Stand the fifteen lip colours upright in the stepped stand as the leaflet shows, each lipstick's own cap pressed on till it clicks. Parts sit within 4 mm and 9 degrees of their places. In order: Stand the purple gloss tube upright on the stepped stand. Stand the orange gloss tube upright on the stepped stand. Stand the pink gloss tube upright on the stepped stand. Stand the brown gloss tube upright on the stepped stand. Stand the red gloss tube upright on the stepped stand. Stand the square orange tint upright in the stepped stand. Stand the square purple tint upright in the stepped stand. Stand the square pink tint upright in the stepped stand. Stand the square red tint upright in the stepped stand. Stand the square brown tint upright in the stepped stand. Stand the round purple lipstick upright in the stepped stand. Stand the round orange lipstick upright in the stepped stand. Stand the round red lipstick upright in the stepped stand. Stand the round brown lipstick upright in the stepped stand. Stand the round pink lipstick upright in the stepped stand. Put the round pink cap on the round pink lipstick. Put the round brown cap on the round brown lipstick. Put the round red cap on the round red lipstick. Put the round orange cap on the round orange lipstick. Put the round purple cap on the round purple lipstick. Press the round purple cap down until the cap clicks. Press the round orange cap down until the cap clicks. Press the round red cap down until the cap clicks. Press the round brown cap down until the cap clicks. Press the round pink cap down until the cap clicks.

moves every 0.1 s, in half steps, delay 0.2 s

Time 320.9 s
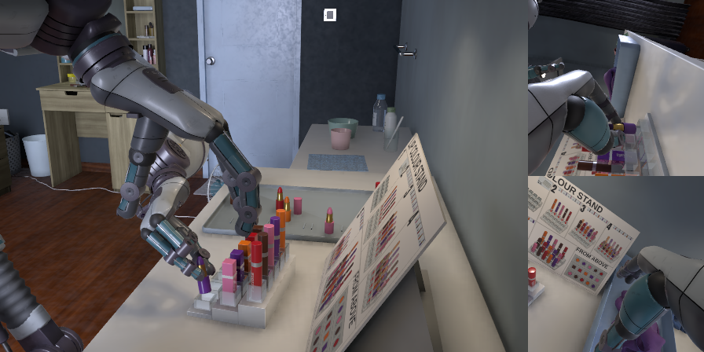C517 R478554387500600500598500478119t521486652i530630654m506630655e368496313 L474600440565562457532529590002t522459653i525428655m509445582e446568600

L499512502
L497508505
L496504507
L494502508
L497502505502500501500
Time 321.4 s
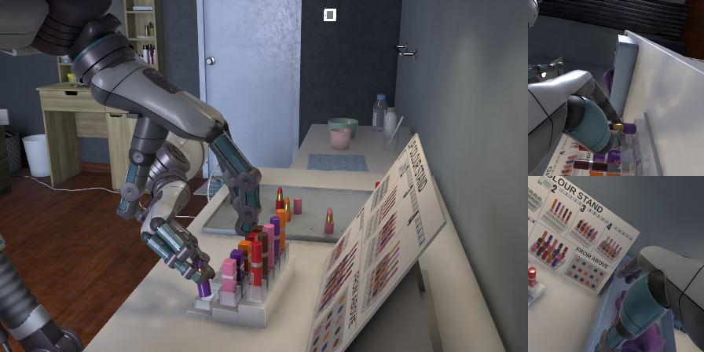C517 R478554387500600500598500478119t521486652i530630654m506630655e368496313 L473602441565562456532530590002t522459653i524428655m509445583e444569601

L501502498510500505500
L506502492520500511500t500496499
L507500488522500512500
L507502488523500514500t500495499i501506498
L507504489522500512500m500500499
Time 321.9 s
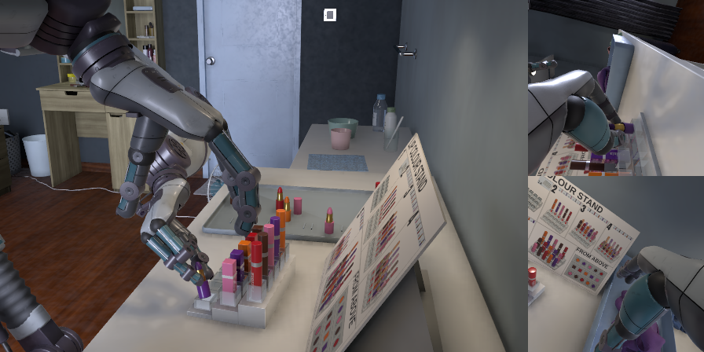C517 R478554387500600500598500478119t521486652i530630654m506630655e368496313 L474603440562570463531522593002t522459653i524428655m509445583e453564597

L507502489522500512500
L505502488520500511500t500493498i501506498m500500498
L505504490515500508500i501508498m500500497
L504506493512500507500t500492498
L501504498t501493498
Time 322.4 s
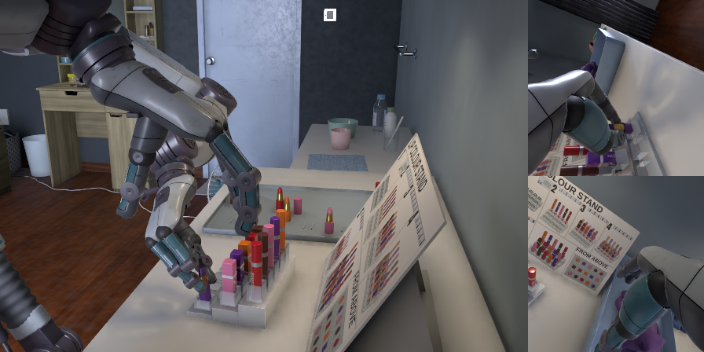C517 R478554387500600500598500478119t521486652i530630654m506630655e368496313 L475604438555580476529508595001t521458653i524428655m509445581e465558588

Lt501496499i501505499
L500500500t501497499i501503499m500500501
Lm500500502
Lm500500503
Li500504499
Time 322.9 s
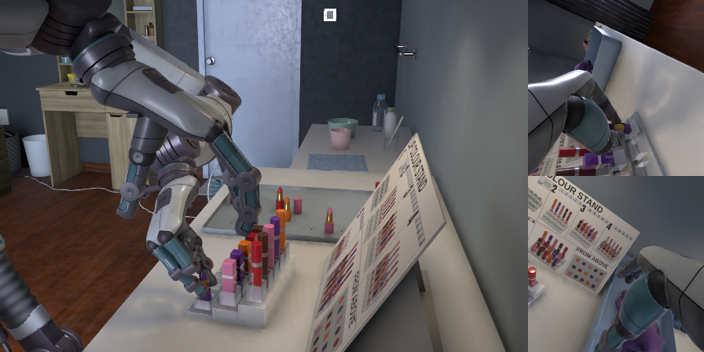C517 R478554388500600500598500478119t521486652i530630654m506630655e368496313 L475605438553582479529506595002t521459653i525428655m509445581e467557586

Lt500498500i500502500m500500501
L500500500t500501500i500501500m500500498
Li500499500m500500498
Lt500501500
Lt500501500i500498500
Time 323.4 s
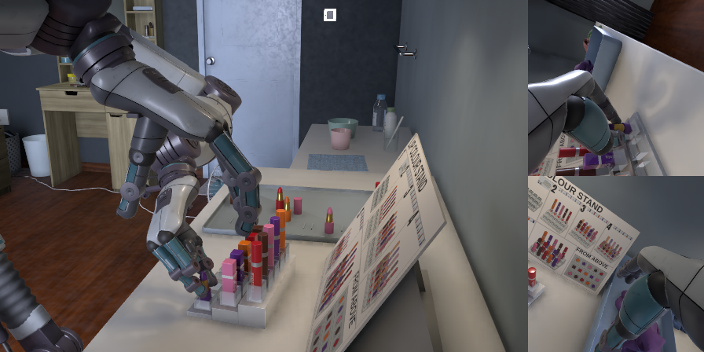C517 R478554387500600500598500478119t521486652i530630654m506630655e368496313 L475605438553582479529506595003t521460653i524428655m509445581e467557586

hold
Lt500505500i499495500m500500501
Lt500507500i499492499m500501506
Lt500505500m500500505
Li499495500m500499505
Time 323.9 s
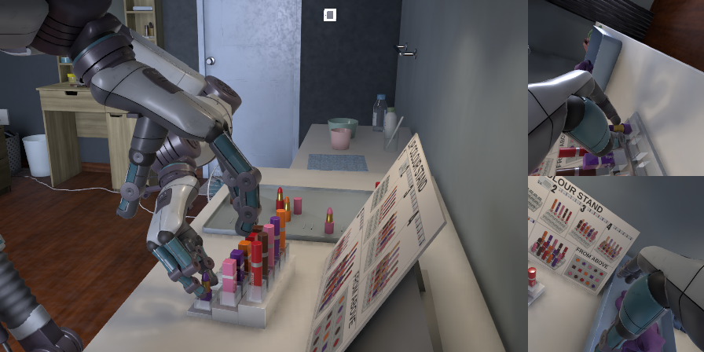C517 R478554387500600500598500478119t521486652i530630654m506630655e368496313 L475605438553582479529506595010t521464653i524423655m509445582e467557586

Lm499498504
Lm499500503
Lm500500503
Lm500500502
Lm500500502
L500502500m500500502
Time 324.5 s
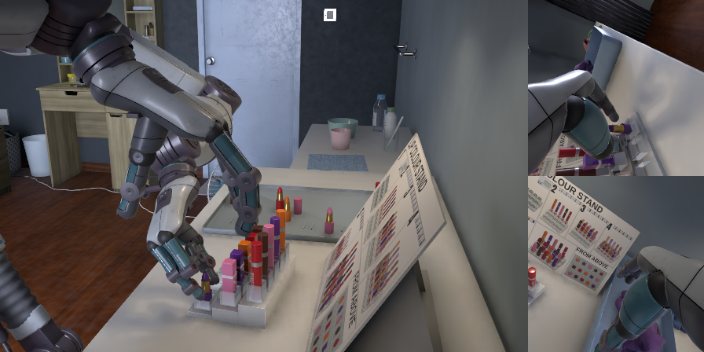C517 R478554387500600500598500478119t521486652i530630654m506630655e368496313 L475605438553582479529506595015t521467653i523417655m509444590e467557586

hold
Lm500501502
L500490500
L500472500
L502450508
L508432521500502500500e523448520
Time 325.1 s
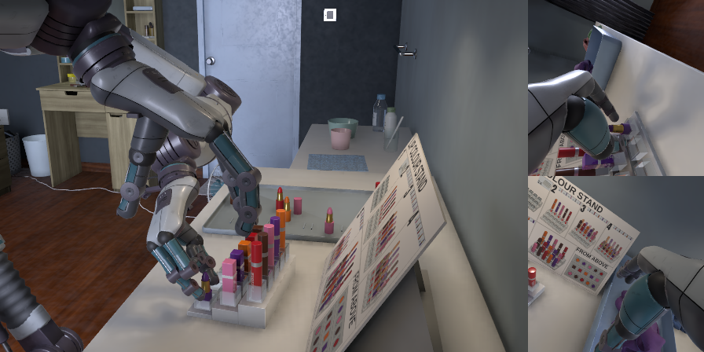C517 R478554387500600500598500478119t521486652i530630654m506630655e368496313 L475604438553582479529506595015t521467653i523417655m509445593e468556586

L519434551500508500500e518422553
L536452587502516499500
L545476616504520501500
L552484624502520499500
L550492625502518501500
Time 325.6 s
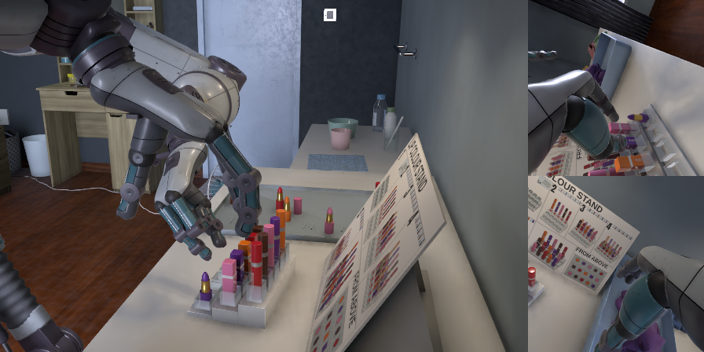C517 R478554387500600500598500478119t521486652i530630654m506630655e368497313 L480590451552582475536505593015t521466653i523417655m509446593e469535603

L551494622502516501500
L549494617502514501500
L548496611502512501500
L545496610502512501500
L548496613502512499500
